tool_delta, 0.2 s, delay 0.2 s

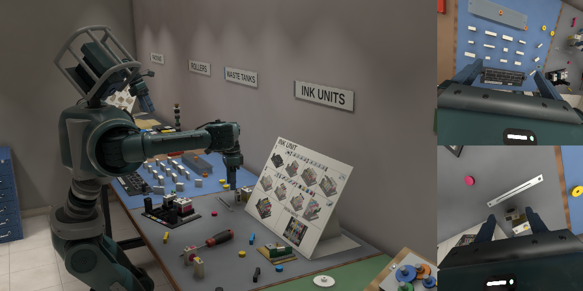R 24 616 1683, -1 100 0, -15 0 99, 64. L -325 384 2053, 36 93 -1, 38 -16 -91, 110. Base. Camera 703, -1 27 96, 100 4 0

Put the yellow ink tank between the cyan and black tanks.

R440520501500500463500 L500500500 B500500500
